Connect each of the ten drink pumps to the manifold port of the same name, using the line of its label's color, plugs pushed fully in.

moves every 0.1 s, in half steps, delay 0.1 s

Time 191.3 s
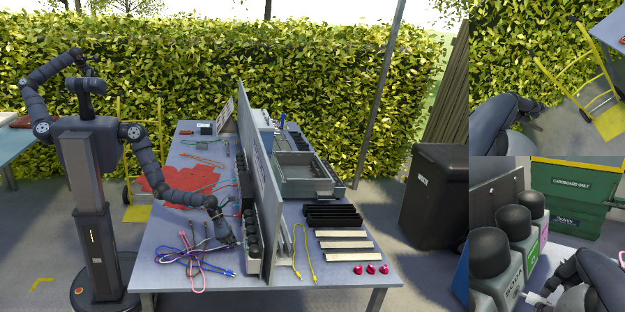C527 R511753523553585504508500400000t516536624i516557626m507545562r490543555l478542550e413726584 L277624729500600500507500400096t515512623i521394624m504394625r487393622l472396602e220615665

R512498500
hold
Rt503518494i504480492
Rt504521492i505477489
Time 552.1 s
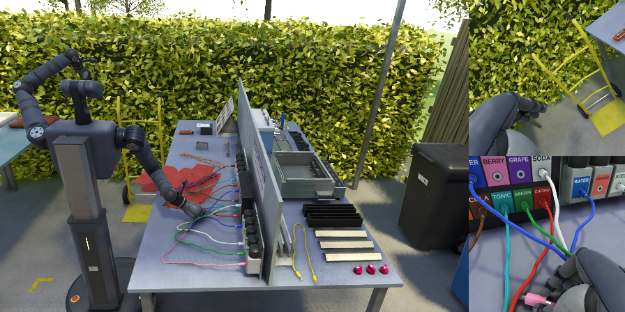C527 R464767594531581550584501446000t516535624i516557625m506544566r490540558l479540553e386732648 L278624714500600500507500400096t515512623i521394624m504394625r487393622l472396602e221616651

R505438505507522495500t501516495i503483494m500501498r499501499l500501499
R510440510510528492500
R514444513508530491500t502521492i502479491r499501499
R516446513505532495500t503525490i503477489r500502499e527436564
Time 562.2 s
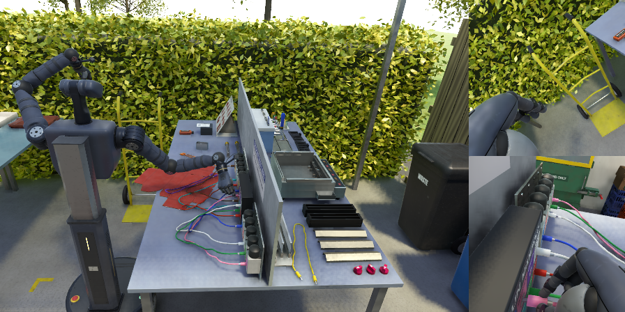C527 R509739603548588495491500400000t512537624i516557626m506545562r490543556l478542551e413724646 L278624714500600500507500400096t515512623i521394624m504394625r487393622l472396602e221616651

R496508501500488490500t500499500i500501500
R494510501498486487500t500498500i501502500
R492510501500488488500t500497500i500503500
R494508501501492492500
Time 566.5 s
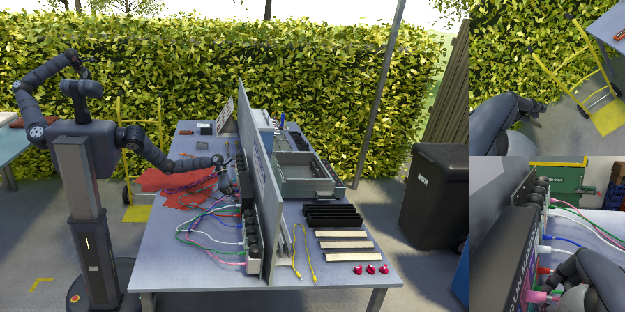C527 R510740604557582491485500401000t511540622i515562625m507545563r490543556l478542551e410725647 L278624714500600500507500400096t515512623i521394624m504394625r487393622l472396602e221615651

hold
Rt507525488
hold
R508502501502496498500t505519492i504477491
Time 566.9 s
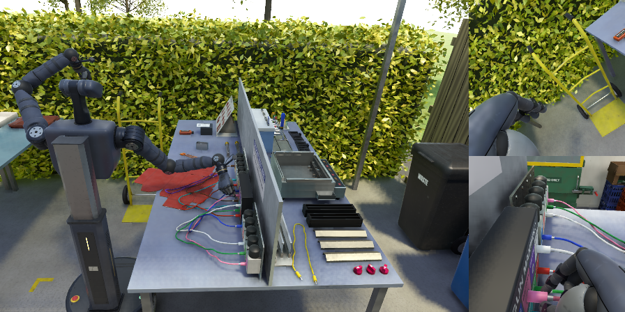C527 R510740604556582490484499401000t510541622i515562625m507545563r490543556l478542551e411724647 L277624714500600500507500400096t515512623i521394624m504394625r487393622l472396602e221616651

R504500499502488498500t502507498i502492498
R501500494500480500500t500499500i500501500
R499500492500476500500t500498500i500502500
R499500492500476500500t500498500i500503500
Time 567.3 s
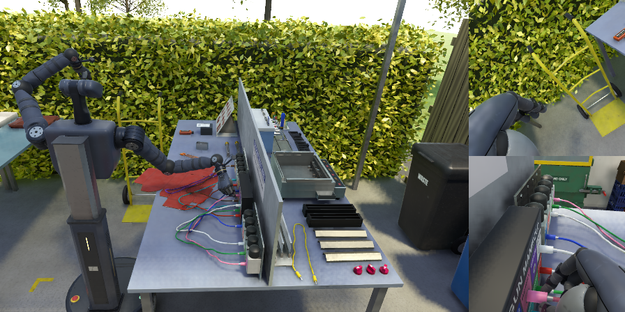C527 R510740604557582495491500400000t510539622i515563626m507545563r490543556l478542551e409725647 L277624714500600500507500400096t515512623i521394624m504394625r487393622l472396602e221616651

R497498491498486500500t500498500i500503500
Rt500499499i500501500
Ri500499500
hold
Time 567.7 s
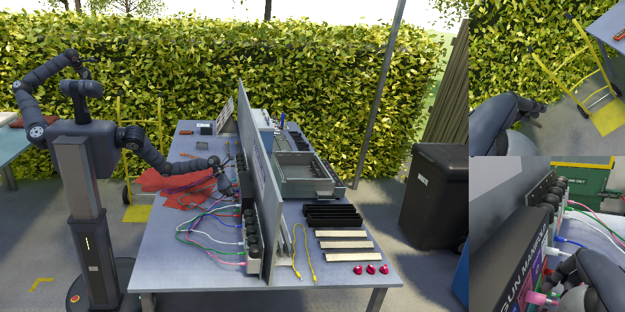C527 R510740603557582501502500400006t510534623i515566626m507545563r490543556l478542551e407728645 L278624714500600500507500400096t515512623i521394624m504394625r487393622l472396602e221615651

hold
Rt500503499
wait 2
R500498498
Rt500504499
hold
Rt500504499
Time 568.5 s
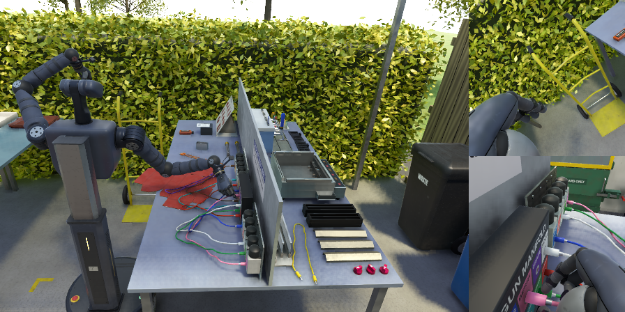C527 R510740603557582501502499400005t510535622i515565626m507545563r490543556l478542551e407728645 L278624714500600500507500400096t515512623i521394624m504394625r487393622l472396602e221615651

R492490499502498498500t500504499
R480472499503498494500
R465462512501496494500t500504499
R453466535501490496500t502496502m500500502r500499502l500499501
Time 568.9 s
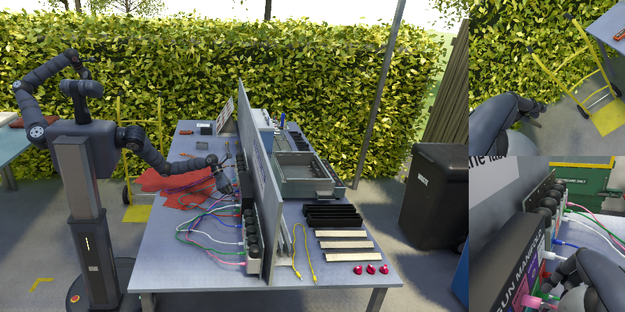C527 R507736603559581502503500400002t510538621i515565626m507545563r490543556l478542551e405728646 L278624714500600500507500400096t515512623i521394624m504394625r487393622l472396602e221615651

R450476556501486496500t504493503m500500504r500498506l501498505
R447484570500482498500t504492503m500499505r500499505l500499504
R448488576500480498500m499499508r500499503l500499503
R448490578500480498500t502497501r500500502l501498503
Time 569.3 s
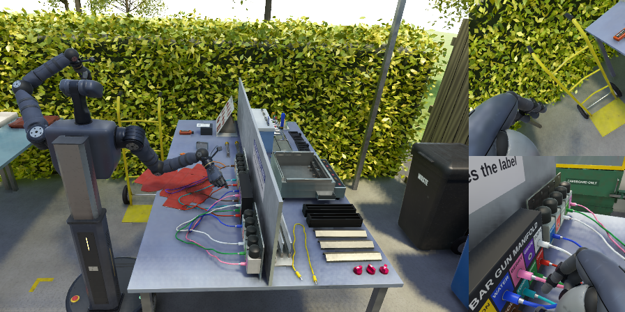C527 R496731616560579510515501401008t513531624i515565626m507544567r490541561l478540555e393729650 L278624714500600500507500400096t515512623i521394624m504394625r487393622l472396602e221615651

R450494579500480500500m499501504r500500502l501498503
R455500582500478500500m500500502r500500502e437506499
R463508585500476498500m500500502r500500502l500500502e451524467
R471518584500474500500r500500502e470536440
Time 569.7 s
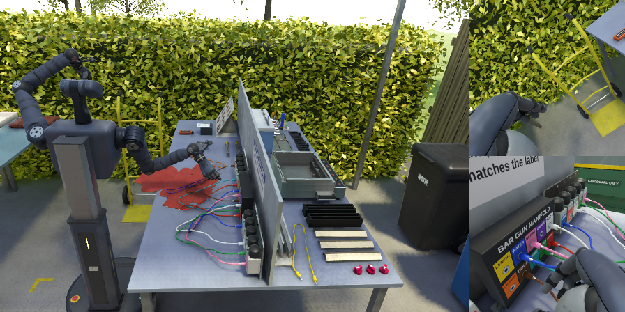C527 R485730635559579519531500405010t515529625i515565626m506544573r490541563l479538558e378729652 L278624714500600500507500400096t515512623i521394624m504394625r487393622l472396602e221616651

R475524585500474500500r500500502e486538429
R477526587502474500500r500500502l500501501e499534427
R477526587502474500500e512530431
R477526587500472500500e524524435
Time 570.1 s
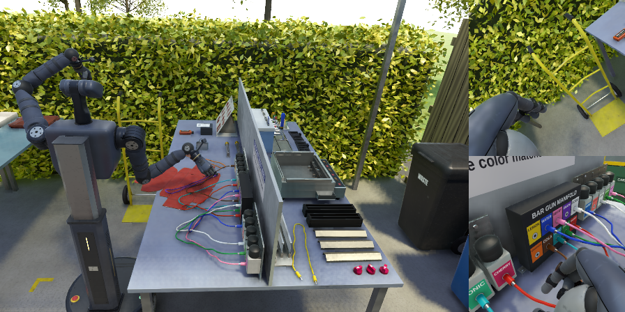C527 R479734652555578529547500412010t515529625i515565626m506544574r490541565l478538559e374737638 L278624714500600500507500400096t515512623i521394624m504394625r487393622l472396602e221616651

R478524579500474500500e530518442
R482520566502480502500e522510467
R488512545502486502500
R497504520
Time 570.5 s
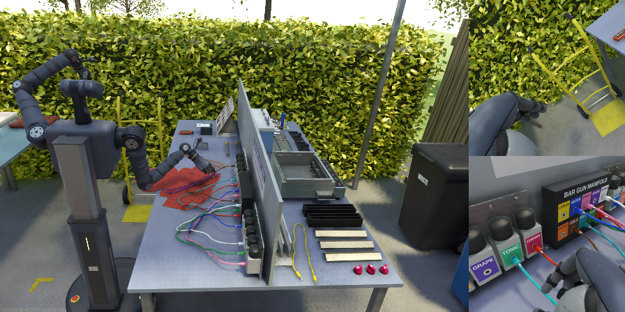C527 R473740671548579539563501422010t515529625i515565626m506544574r490541566l478539560e378741627 L278624714500600500507500400096t515512623i521394624m504394625r487393622l472396602e221616651

hold
hold
hold
hold
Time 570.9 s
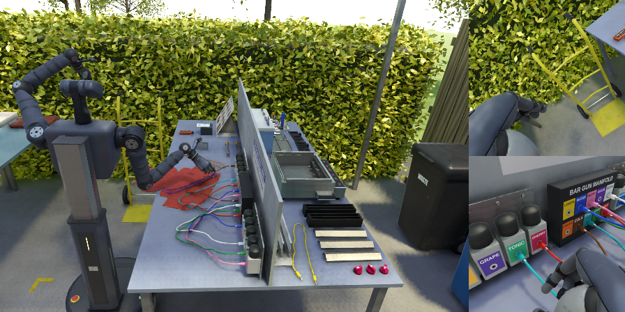C527 R473740672547579540564501423010t515529625i515565626m506544574r490541566l478539560e379741627 L278624714500600500507500400096t515512623i521394624m504394625r487393622l472396602e221616651

hold
R502500500
hold
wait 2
B504500500
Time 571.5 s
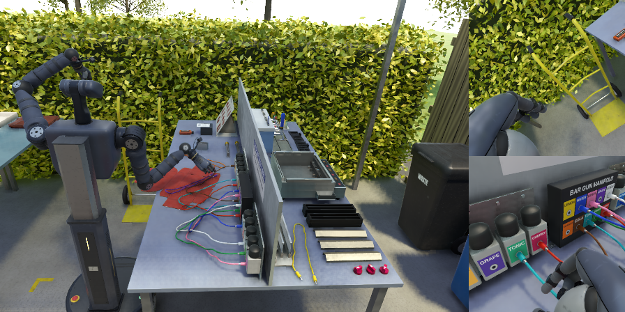C527 R473740672547579540564501423010t515529625i515565626m506544574r490541566l478539560e379741627 L278624714500600500507500400096t515512623i521394624m504394625r487393622l472396602e221616651

B516500500
B532500500
B543500499
B547500499
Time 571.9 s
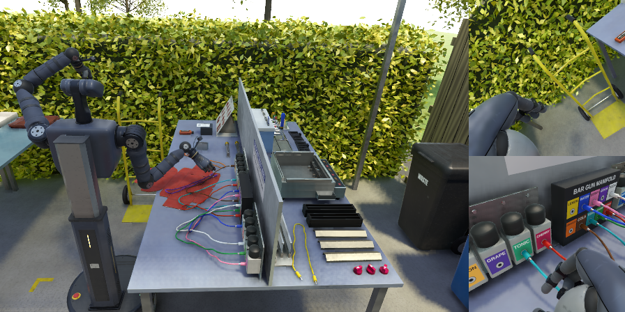C527 R473740678547578541564501423010t515529625i515565626m506544574r490541566l478539560e378741634 L278623719500600501507501400096t515512623i521394624m504394625r487393622l472396602e220616658

B543500499
B531500500
B515500500
hold
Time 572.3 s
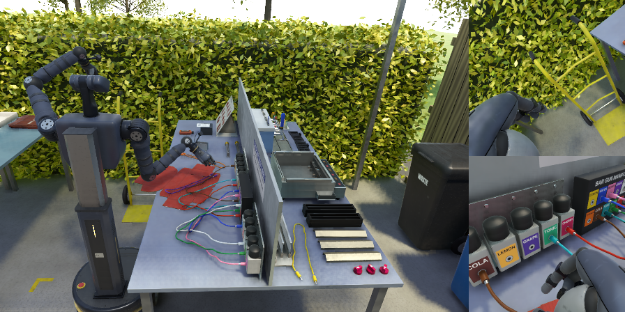C527 R472741699547579539564500423010t515529625i515565626m506544574r490541566l478539560e377741653 L276625742500600499507499400096t515512623i521394624m504394625r487393622l472396602e219616676

hold
hold
hold
hold
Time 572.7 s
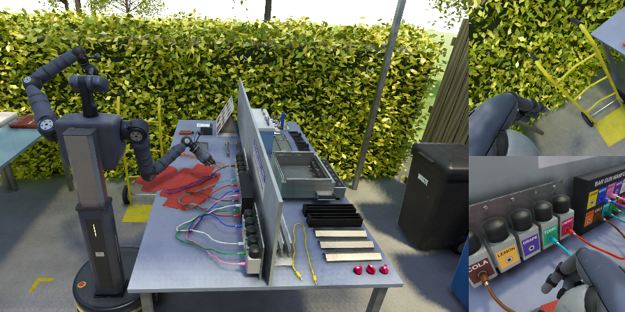C527 R472740697547579540564501423010t515529625i515565626m506544574r490541566l478539560e377741653 L276623739500600500507500400096t515512623i521394624m504394625r487393622l472396602e219616677

hold
hold
hold
hold
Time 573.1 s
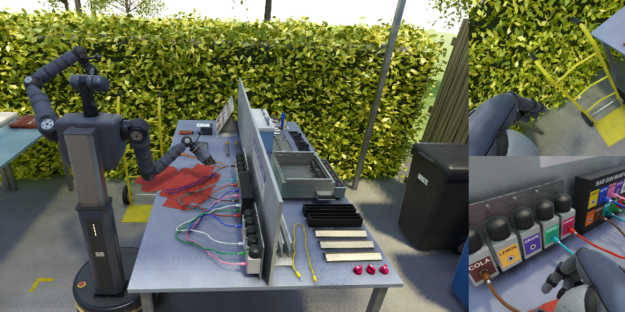C527 R472740698547579540564501423010t515529625i515565626m506544574r490541566l478539560e377741653 L276624741500600500507500400096t515512623i521394624m504394625r487393622l472396602e219616677

R491522505500494500500
R483544507500490500500e491510456
R478558508500486500500e506514430
R476564508500484500500e513512423
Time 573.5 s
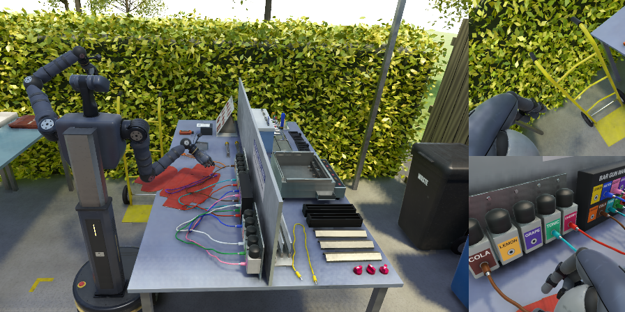C527 R470745699546579542567501426010t515529625i515565626m506544574r490541566l478539560e376742649 L276624741500600500507500400096t515512623i521394624m504394625r487393622l472396602e219616677

R479560506500484500500e505506438
R483550507500488500500e504502452
R489528506500492500500e505500472
R496508501e504500490
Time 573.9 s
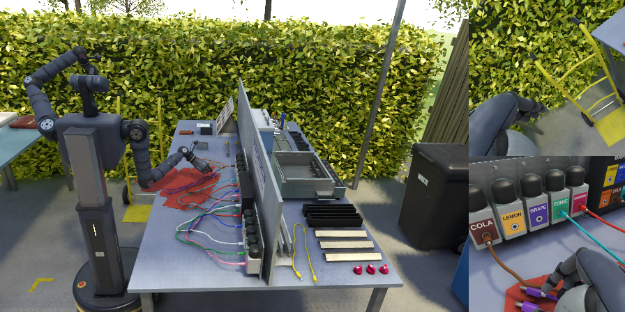C527 R465758701541579546574500433010t515529625i515565626m506544574r490541566l478539560e378744635 L277624740500600500507500400096t515512623i521394624m504394625r487393622l472396602e219616677

hold
hold
R513512508498506498500
R524526514496510497500
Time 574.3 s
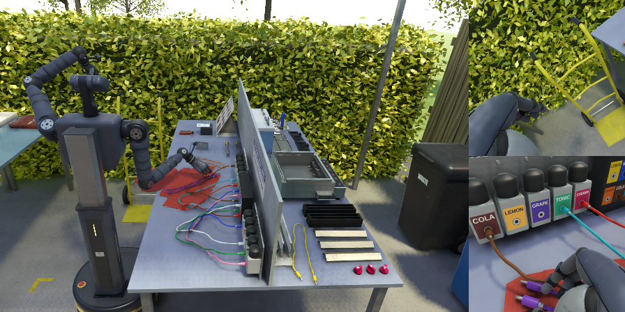C527 R464759701540579547575500434010t515529625i515565626m506544574r490541566l478539560e378744633 L276624740500600500507500400096t515512623i521394624m504394625r487393622l472396602e219616677

R518530511496506497500
R507526505
R502524500
R500522498500502500500
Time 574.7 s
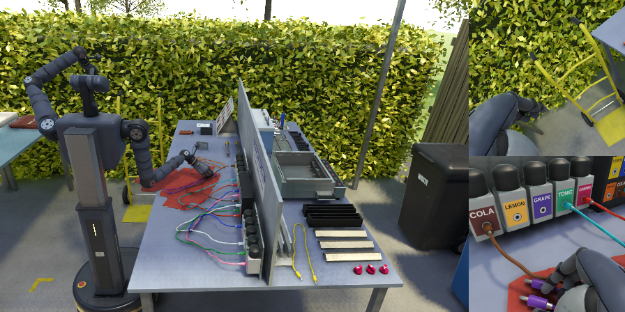C527 R468765703544579543572497431010t515529625i515565626m506544574r490541566l478539560e380743637 L276624741500600500507500400096t515512623i521394624m504394625r487393622l472396602e219616677

hold
R500510500
Rt498499500
Rt497498500
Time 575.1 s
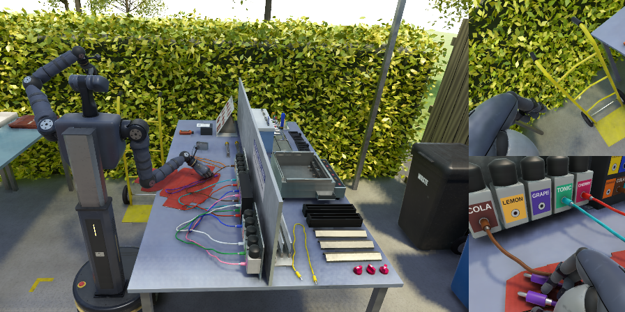C527 R468767703544579543572497431009t517530625i515565626m506544574r490541566l478539560e379743637 L276624740500600500507500400096t515512623i521394624m504394625r487393622l472396602e219616677

R502508500
Rt497504500i500495500
R502510500t498504500i500494500
R502512500t498505500i500494500
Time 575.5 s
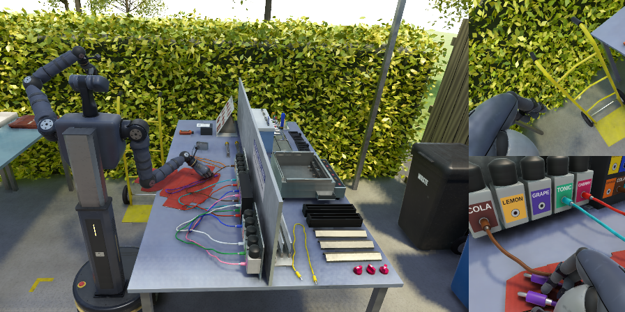C527 R468767703544579543572498431009t517530624i515564626m506544574r490541566l478539560e379743637 L276624740500600500507500400096t515512623i521394624m504394625r487393622l472396602e219616677

R502514500t498506500i501493500
Ri501493499
Rt498507499i501492499
Rt498510497i501490497
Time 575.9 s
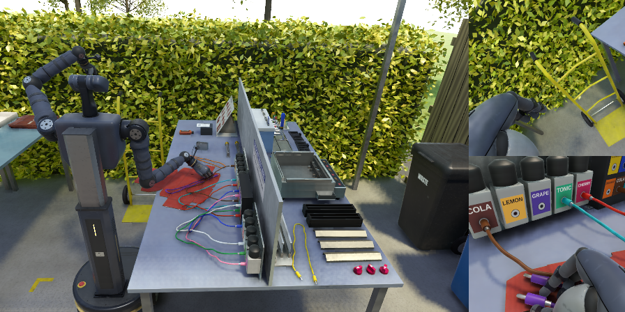C527 R468767703545578543572497431003t518533625i516559627m506544574r490541566l478539560e379743637 L276624740500600500507500400096t515512623i521394624m504394625r487393622l472396602e219616677

Rt498516494i502484494m500500499r500500499l501500499
Rt498511496i501489496
Rt497502498i500500498m500499500r500499500
Rt497496499i499507499m500500501l500500501
